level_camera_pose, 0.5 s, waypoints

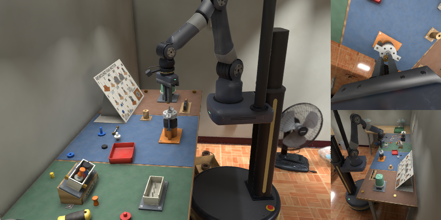R -9 463 1181, -1 100 0, -59 -1 81, 15. Base. Camera 668, -2 40 92, 100 5 0
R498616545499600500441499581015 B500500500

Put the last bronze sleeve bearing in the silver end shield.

R498617543500600500441500581000
